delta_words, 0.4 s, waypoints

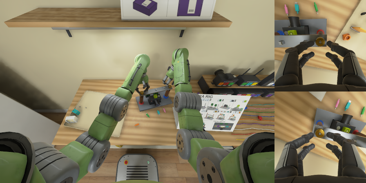R 258 582 533, -2 100 0, -85 -1 -52, 33, tips 19 -25 146, 18 25 147, -18 25 147, -18 -24 147. L 31 586 473, 2 100 -2, -98 1 -22, 33, tips 19 24 147, 18 -25 146, -18 -25 146, -18 25 146. Base. Head 0 52. Camera 1614, 0 79 61, 100 0 0

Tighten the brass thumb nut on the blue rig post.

R left 8 near 14 ccw 51t500500500i500500500m500500500r500500500 L left 12 up 1 near 10 ccw 50 open 1i500500500m500500500r500501500 B500500500
